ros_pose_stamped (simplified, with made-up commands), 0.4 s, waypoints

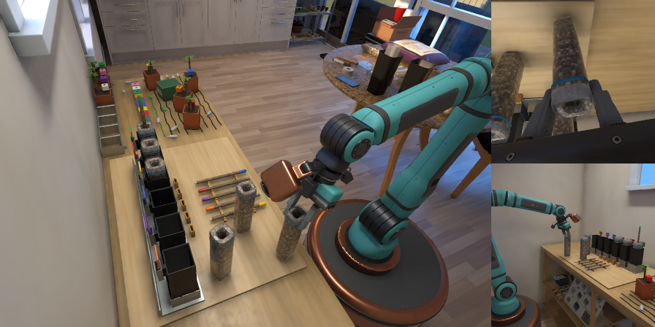R 511 221 949, 35 24 -91, -56 83 0, 42. Camera 696 626 1490, -9 -74 -67, -100 5 8
pose: {position: {x: 0.5110, y: 0.2213, z: 0.9489}, orientation: {x: -0.287, y: 0.933, z: 0.065, w: 0.206}}
gripper: {position: 0.0415}

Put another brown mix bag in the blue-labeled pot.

pose: {position: {x: 0.5131, y: 0.2206, z: 1.0516}, orientation: {x: -0.287, y: 0.933, z: 0.065, w: 0.207}}
gripper: {position: 0.0394}
